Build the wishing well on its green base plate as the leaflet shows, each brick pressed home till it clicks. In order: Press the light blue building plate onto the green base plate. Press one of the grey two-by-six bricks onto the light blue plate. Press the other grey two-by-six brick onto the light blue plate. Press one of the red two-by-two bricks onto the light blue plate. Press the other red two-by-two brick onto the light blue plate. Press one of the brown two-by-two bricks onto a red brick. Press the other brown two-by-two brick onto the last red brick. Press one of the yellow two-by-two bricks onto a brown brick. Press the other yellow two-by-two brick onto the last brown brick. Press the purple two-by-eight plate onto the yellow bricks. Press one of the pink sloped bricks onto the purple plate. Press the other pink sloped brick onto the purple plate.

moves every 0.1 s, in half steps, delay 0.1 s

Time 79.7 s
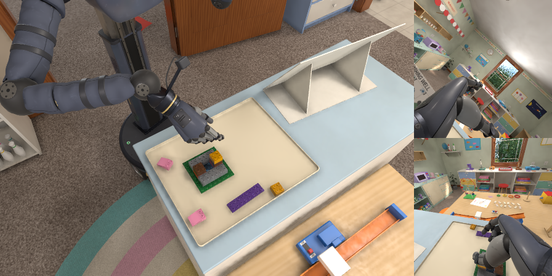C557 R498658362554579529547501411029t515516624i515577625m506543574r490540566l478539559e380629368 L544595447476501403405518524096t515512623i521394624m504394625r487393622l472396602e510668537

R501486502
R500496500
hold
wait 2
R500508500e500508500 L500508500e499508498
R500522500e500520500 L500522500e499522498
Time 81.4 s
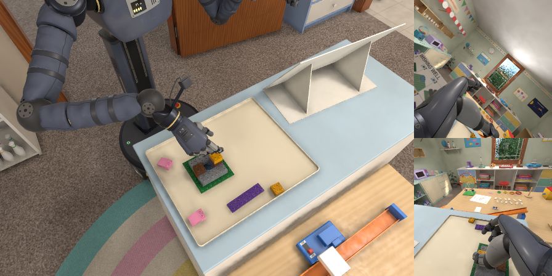C557 R499677362554579530547501412029t515516624i515577625m506543574r490540566l478539559e380648367 L544617447476501403405518524096t515512623i521394624m504394625r487393622l472396602e508689538

R500534500e499538498 L498534501e506538498
R500524500e500532497 L500522500e514532492
L500510500e511516494
L500502500
R498498501
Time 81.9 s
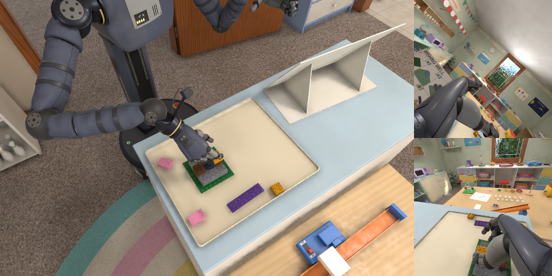C557 R499684362554579530547501412029t515516624i515577625m506543574r490540566l478539559e380657367 L544625447476501403405518524096t515512623i521394624m504394625r487393622l472396602e510698537

hold
hold
R508496494
R519490488502500499500
R539494475500500497500
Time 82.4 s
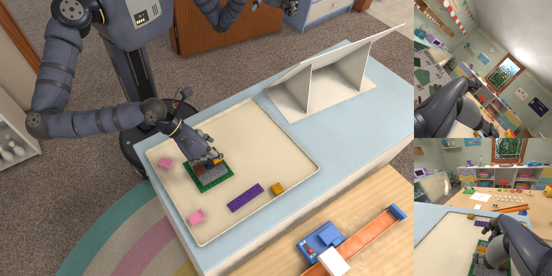C557 R499684361554579530547501412029t515516624i515577625m506543574r490540566l478539559e381656367 L544625447476502403405518524096t515512623i521394624m504394625r487393622l472396602e510698537

R558506460
R574516448500502497500
R583524441
R586532441500502497500e589504507
R583536444500502497500e590500511
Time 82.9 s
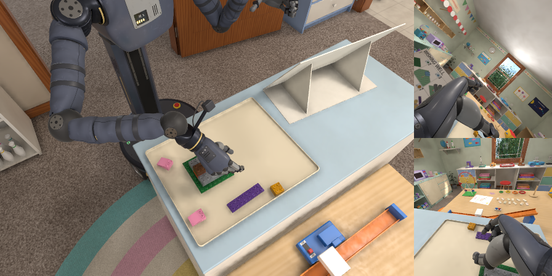C557 R516686350556577530546501411029t515516624i515577625m506543574r490540566l478539559e397659367 L544625447476502403405518524096t515512623i521394624m504394625r487393622l472396602e510698537

R576534448499504496500e587502518
R570536456e583498522
R556534464e571498523
R542530475500502497500
R525522486
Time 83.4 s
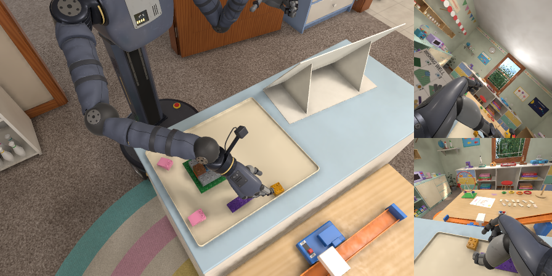C557 R536695337558576530545501411029t515516624i515577625m506543574r490540566l478539559e421658372 L544625447476502403405518524096t515512623i521394624m504394625r487393622l472396602e510698537

R512516493
R505508496
hold
R500502500
hold
